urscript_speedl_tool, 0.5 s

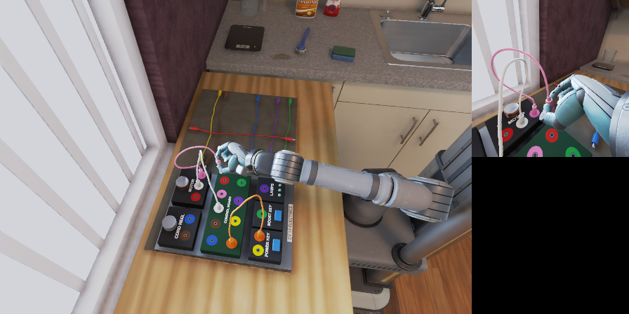R -55 604 441, -70 71 -6, -22 -14 96, 1, tips 15 28 90, 15 47 91, 6 38 53. Base. Camera 1623, 0 79 61, 100 1 0

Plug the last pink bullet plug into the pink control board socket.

speedl(in_tool([-0.039, -0.073, 0.047, -0.09, 0.34, 0.34]), a=5)
rq_move(255)
set_thumb([0.000, 0.000, 0.000])
set_index([0.000, 0.000, 0.000])
set_middle([0.000, 0.000, 0.000])
set_base([0.000, 0.000, 0.000])
